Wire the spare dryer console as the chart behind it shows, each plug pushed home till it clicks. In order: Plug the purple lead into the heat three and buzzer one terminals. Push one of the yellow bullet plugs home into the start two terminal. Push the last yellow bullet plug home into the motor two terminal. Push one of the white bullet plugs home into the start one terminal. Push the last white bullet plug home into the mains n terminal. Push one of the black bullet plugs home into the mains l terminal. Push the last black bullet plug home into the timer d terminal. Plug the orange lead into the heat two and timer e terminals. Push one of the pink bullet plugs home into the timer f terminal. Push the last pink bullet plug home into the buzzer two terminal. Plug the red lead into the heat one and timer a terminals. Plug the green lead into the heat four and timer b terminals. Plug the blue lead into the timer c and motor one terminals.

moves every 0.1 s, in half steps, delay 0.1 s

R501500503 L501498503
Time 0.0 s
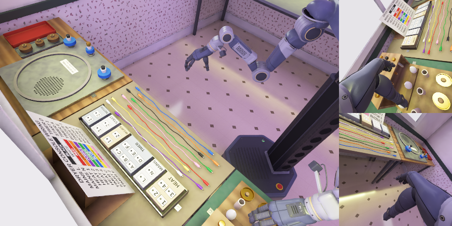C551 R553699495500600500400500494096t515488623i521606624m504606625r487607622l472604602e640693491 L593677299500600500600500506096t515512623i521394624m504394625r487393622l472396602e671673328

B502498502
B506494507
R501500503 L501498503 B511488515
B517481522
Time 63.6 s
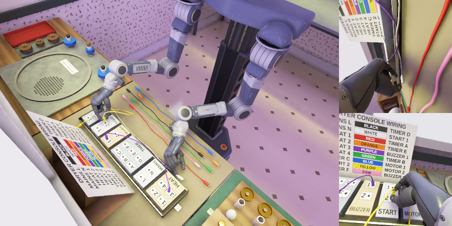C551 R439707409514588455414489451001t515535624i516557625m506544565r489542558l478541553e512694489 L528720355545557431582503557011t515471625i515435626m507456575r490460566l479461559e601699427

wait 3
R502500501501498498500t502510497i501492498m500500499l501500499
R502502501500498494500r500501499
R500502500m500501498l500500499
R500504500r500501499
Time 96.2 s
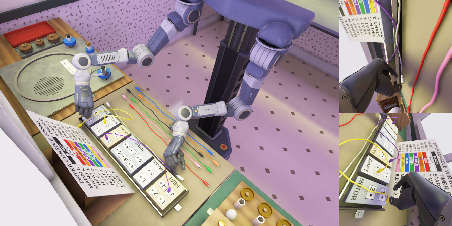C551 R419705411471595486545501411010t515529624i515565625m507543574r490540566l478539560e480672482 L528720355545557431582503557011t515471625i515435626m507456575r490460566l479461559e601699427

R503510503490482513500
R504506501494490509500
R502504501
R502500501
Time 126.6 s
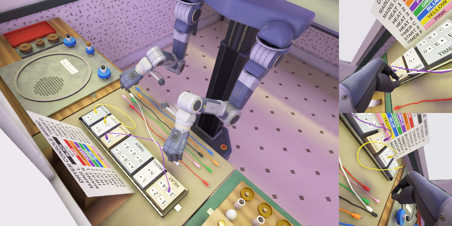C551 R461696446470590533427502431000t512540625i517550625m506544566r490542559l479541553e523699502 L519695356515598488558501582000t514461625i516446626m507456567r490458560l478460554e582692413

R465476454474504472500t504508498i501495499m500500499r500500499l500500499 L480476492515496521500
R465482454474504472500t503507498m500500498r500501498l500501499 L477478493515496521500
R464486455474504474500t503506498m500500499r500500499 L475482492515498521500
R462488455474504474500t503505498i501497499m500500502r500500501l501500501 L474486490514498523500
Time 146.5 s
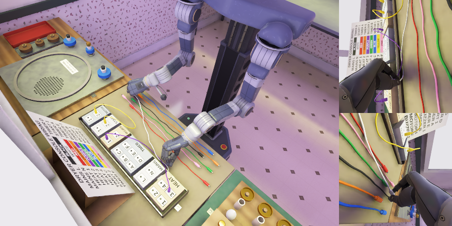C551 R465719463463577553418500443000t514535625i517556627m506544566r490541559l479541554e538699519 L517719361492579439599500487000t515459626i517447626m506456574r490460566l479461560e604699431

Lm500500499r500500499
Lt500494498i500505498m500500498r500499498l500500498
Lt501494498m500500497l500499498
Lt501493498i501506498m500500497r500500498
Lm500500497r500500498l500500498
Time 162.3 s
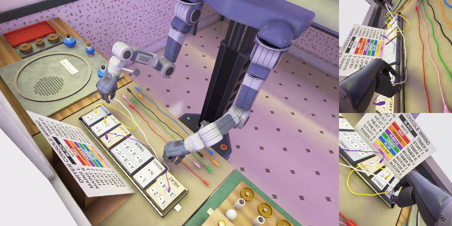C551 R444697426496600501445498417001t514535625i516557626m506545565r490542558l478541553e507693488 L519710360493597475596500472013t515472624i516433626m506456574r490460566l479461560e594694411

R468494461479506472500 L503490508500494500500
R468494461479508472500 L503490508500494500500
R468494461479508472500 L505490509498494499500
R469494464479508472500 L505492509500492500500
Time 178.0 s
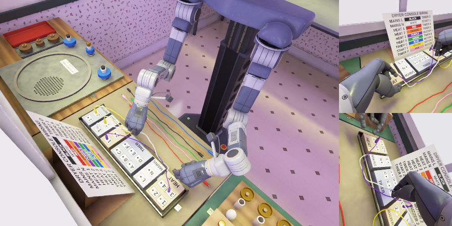C551 R480698385480598503487500401000t514544625i516553626m506546564r490543556l478542551e508687474 L526697345468582547582500557012t515471624i516433626m506456574r490460566l479461560e588689400

R517490483499502493500
R526484472499504491500
R532482463497506490500
R535480460496506488500
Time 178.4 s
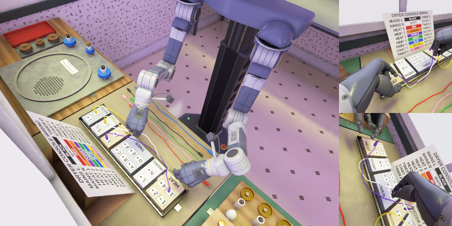C551 R483696382485599503484500401000t513544625i516553626m506545564r490543556l478542551e508685471 L526697346468582547582500557012t515471624i516433626m506456574r490460566l479461560e588689400

R538480459496506488500
R538480459498504488500
R538480459496504490500
R539480457496506490500
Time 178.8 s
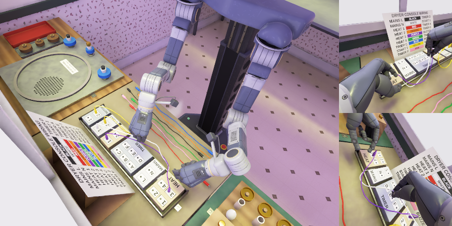C551 R489693373494600502479501402000t512544625i516553626m506545564r490543556l478542551e509680464 L526697345468582547582500557012t515471624i516433626m506456574r490460566l479461560e588689400

R539480457496506488500
R539480457496506488500
R540478460494504489500
R537472461494504489500
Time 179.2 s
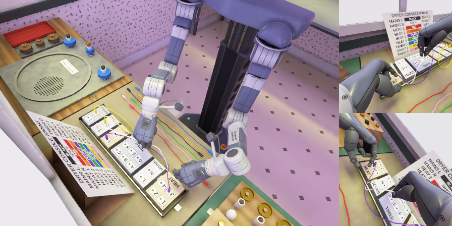C551 R496690364503600500473501404000t511544625i516552626m506546564r490543556l478542551e511675457 L526697346468582547582500557012t515471624i516433626m506456574r490460566l479461560e588689400

R536466465496506490500
R532462470494506489500
R530464473494504489500
R529464477494504489500i502490496
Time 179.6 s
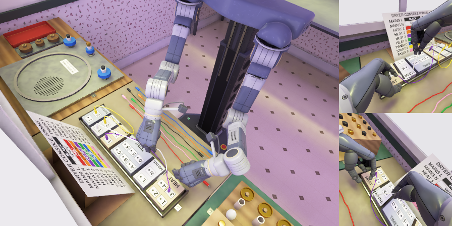C551 R501684357512599497468501405000t506543625i517548625m506546563r490543556l478542551e512669452 L525697346468582547583500556012t515471624i516433626m506456574r490460566l479461560e588689400

R529468481493502491500
R528474483494502493500
R527480485495500496500i501494497
hold
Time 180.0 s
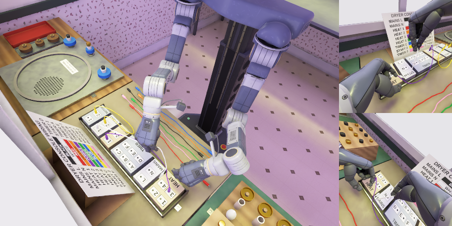C551 R501680355518598494464501407000t503542624i518543623m505546563r490543556l478542551e513667450 L525697346468582547583500556012t515471624i516433626m506456574r490460566l479461560e588689401

hold
hold
hold
hold
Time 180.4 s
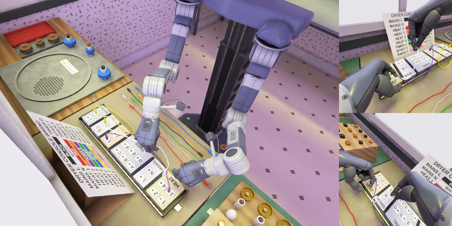C551 R502680355519598494464501407000t502542624i519541622m505546563r490543556l478542551e513667450 L525697346468582547583500556012t515471624i516433626m506456574r490460566l479461560e588689401

hold
hold
hold
hold
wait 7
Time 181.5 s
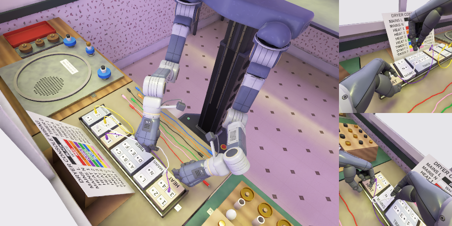C551 R502680355519598494464501407000t502542624i519541622m505546563r490543556l478542551e513667450 L525697346468582547582500557012t515471624i516433626m506456574r490460566l479461560e588689401

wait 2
R524486494
R520484499
R517484500
R516484502
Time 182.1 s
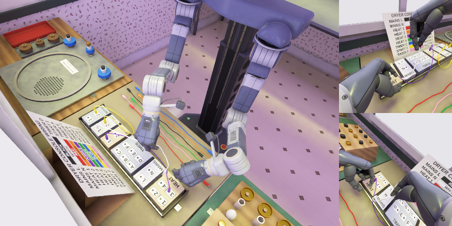C551 R501679356519598494464501407000t502543624i519541622m505546563r490543556l478542551e512667450 L525697346468582547582500557012t515471624i516433626m506456574r490460566l479461560e588689401

R514484501
R515480500
R514474503
R510466506497500501500
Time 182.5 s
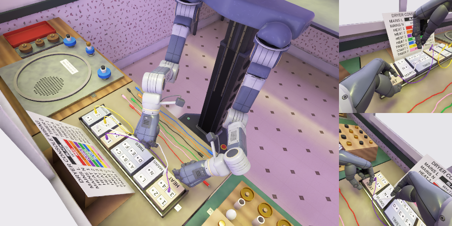C551 R501678358519598494464501407000t503543624i519541622m505546563r490543556l478542551e512668451 L526697346468582547582500557012t515471624i516433626m506456574r490460566l479461560e588689400

R509462510
R508460512
R507460514
R507462514
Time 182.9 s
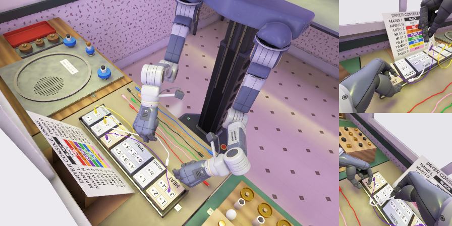C551 R499672361519598493463501407000t504544624i519541622m506546563r490543556l478542551e511667451 L526697346468582547582500557012t515471624i516433626m506456574r490460566l479461560e588689400

R505464515497500501500
R504462517
R504464517
R504464517498500499500
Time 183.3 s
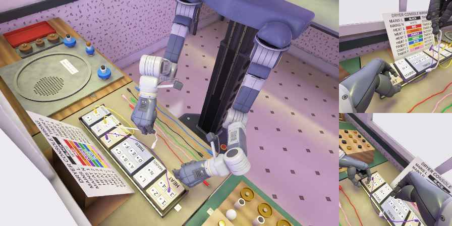C551 R498666365519598492462500407000t504544624i519541622m506546563r490543556l478542551e510667451 L526697345468582547582500557012t515471624i516433626m506456574r490460566l479461560e588689400

R504466517
R504470517
R506472513
R507476509497500503500
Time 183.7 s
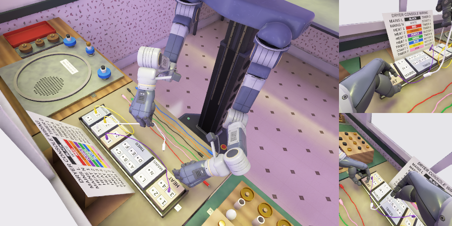C551 R496661369520598492462500408000t505544624i519541622m506546563r490543556l478542551e508666451 L526697345468582547582500557012t515471624i516433626m506456574r490460566l479461560e588689400

R507480505
R509484504
hold
hold
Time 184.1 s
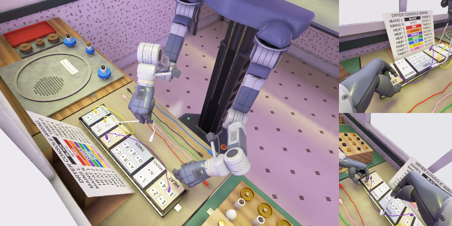C551 R496659371519598491461499408000t505544624i519541622m506546563r490543556l478542551e508666451 L526697345468582547582500557012t515471624i516433626m506456574r490460566l479461560e588689400

hold
hold
hold
hold
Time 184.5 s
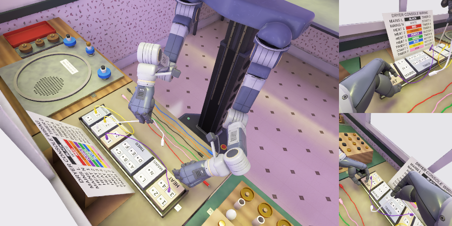C551 R496659371519598491461499408000t505544624i519541622m506546563r490543556l478542551e508666451 L526697345468582547582500557012t515471624i516433626m506456574r490460566l479461560e588689400

hold
hold
hold
hold
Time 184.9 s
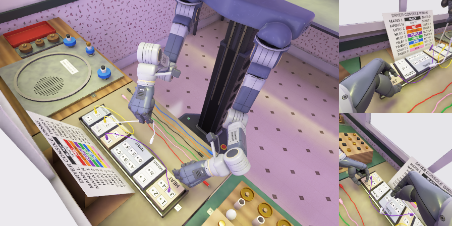C551 R496659371519598491461499408000t505544624i519541622m506546563r490543556l478542551e508666451 L526697345468582547582500557012t515471624i516433626m506456574r490460566l479461560e588689400

hold
hold
hold
hold
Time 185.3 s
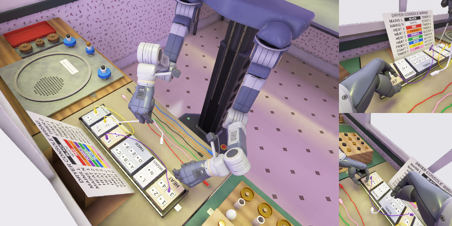C551 R496659371520598491461499408000t505544624i519541622m506546563r490543556l478542551e508666451 L526697345468582547582500557012t515471624i516433626m506456574r490460566l479461560e588689400

hold
hold
hold
hold
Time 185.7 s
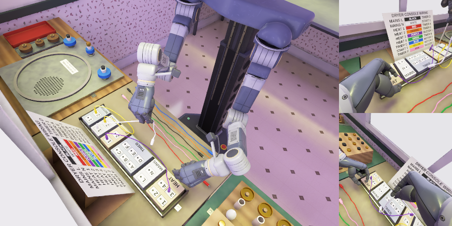C551 R496659371519598491461499408000t505544624i519541622m506546563r490543556l478542551e508666451 L526697345468582547582500557012t515471624i516433626m506456574r490460566l479461560e588689400

hold
hold
hold
hold
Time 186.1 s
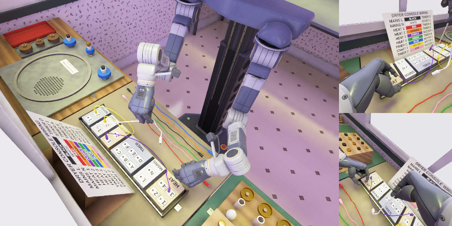C551 R496659371519598491461499408000t505544624i519541622m506546563r490543556l478542551e508666451 L526697345468582547582500557012t515471624i516433626m506456574r490460566l479461560e588689400

hold
hold
hold
hold
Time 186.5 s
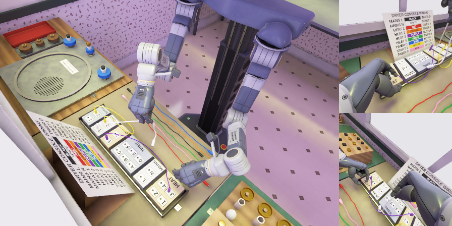C551 R496659371519598491461499408000t505545624i519541622m506546563r490543556l478542551e508666451 L526697345468582547582500557012t515471624i516433626m506456574r490460566l479461560e588689400

hold
hold
hold
hold
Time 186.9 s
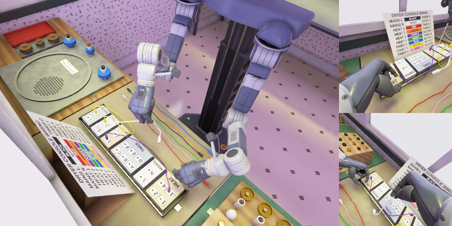C551 R496659371519598491461499408000t505545624i519541622m506546563r490543556l478542551e508666451 L526697345468582547582500557012t515471624i516433626m506456574r490460566l479461560e588689400

hold
hold
hold
hold
